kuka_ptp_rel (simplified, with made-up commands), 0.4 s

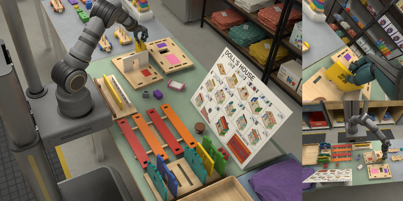R joints -17 43 33 92 -77 41 92, 498 324 124, 1 2 -100, 100 5 1, 5, tips 13 29 105, 20 46 106, 5 47 105. Torso joints 578. Base. Camera -93 -981 1103, 32 64 -70, 90 -45 0

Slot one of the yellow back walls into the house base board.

PTP_REL {A1 -0.27, A2 -0.12, A3 -0.74, A4 0.62, A5 -1.09, A6 -0.21, A7 1.35}
GRIP(0.0)
